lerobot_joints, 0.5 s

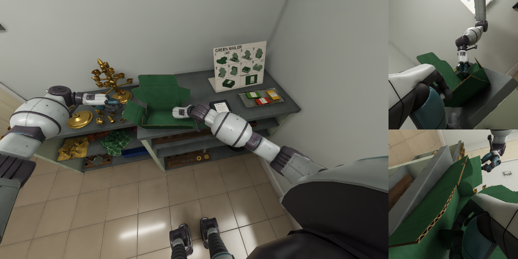R joints 39 32 -44 103 24 -41 -38, 729 -74 33, 69 -16 -71, 27 96 5, 0, tips 20 47 132, 29 65 135, 9 55 79. L joints 70 39 -52 47 129 -84 -111, 791 302 103, 15 -50 -85, 17 86 -48, 19, tips 24 -31 133, 26 -86 135, 8 -54 93. Torso joints 529. Base. Camera 144 -17 693, 54 -13 -83, -24 -97 0
{"right_j1.pos": 39.4, "right_j2.pos": 32.4, "right_j3.pos": -44.0, "right_j4.pos": 103.1, "right_j5.pos": 24.3, "right_j6.pos": -41.2, "right_j7.pos": -38.1, "right_grip.pos": 0, "right_thumb_x.pos": 19.9, "right_thumb_y.pos": 46.8, "right_thumb_z.pos": 132.1, "right_index_x.pos": 29.0, "right_index_y.pos": 64.8, "right_index_z.pos": 135.3, "right_middle_x.pos": 8.7, "right_middle_y.pos": 55.2, "right_middle_z.pos": 79.1, "left_j1.pos": 69.6, "left_j2.pos": 38.6, "left_j3.pos": -52.1, "left_j4.pos": 46.5, "left_j5.pos": 128.7, "left_j6.pos": -84.4, "left_j7.pos": -111.5, "left_grip.pos": 16, "left_thumb_x.pos": 24.2, "left_thumb_y.pos": -30.9, "left_thumb_z.pos": 133.1, "left_index_x.pos": 25.6, "left_index_y.pos": -85.6, "left_index_z.pos": 135.0, "left_middle_x.pos": 8.5, "left_middle_y.pos": -54.4, "left_middle_z.pos": 93.0, "t1.pos": 529.0, "forward.pos": 0.0, "left.pos": 0.0, "turn_left.pos": 0.0}

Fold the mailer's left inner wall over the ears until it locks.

{"right_j1.pos": 39.5, "right_j2.pos": 32.3, "right_j3.pos": -44.5, "right_j4.pos": 102.3, "right_j5.pos": 24.5, "right_j6.pos": -40.8, "right_j7.pos": -38.6, "right_grip.pos": 0, "right_thumb_x.pos": 26.2, "right_thumb_y.pos": 62.8, "right_thumb_z.pos": 124.4, "right_index_x.pos": 30.8, "right_index_y.pos": 48.3, "right_index_z.pos": 124.4, "right_middle_x.pos": 8.7, "right_middle_y.pos": 55.2, "right_middle_z.pos": 79.3, "left_j1.pos": 68.1, "left_j2.pos": 37.2, "left_j3.pos": -51.8, "left_j4.pos": 46.2, "left_j5.pos": 127.8, "left_j6.pos": -83.0, "left_j7.pos": -112.5, "left_grip.pos": 16, "left_thumb_x.pos": 24.3, "left_thumb_y.pos": -30.9, "left_thumb_z.pos": 133.0, "left_index_x.pos": 25.8, "left_index_y.pos": -86.0, "left_index_z.pos": 135.1, "left_middle_x.pos": 8.2, "left_middle_y.pos": -54.4, "left_middle_z.pos": 93.2, "t1.pos": 528.1, "forward.pos": 0.0, "left.pos": 0.1, "turn_left.pos": 0.0}
